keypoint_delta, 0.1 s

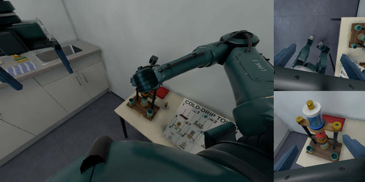R 50 303 369, 12 65 75, 99 0 -16, 110. L -258 152 212, 0 100 0, 79 0 61, 110. Base. Head -18 45. Camera 665, 0 71 71, 100 0 0

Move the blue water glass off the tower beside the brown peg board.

B495483514 E500500
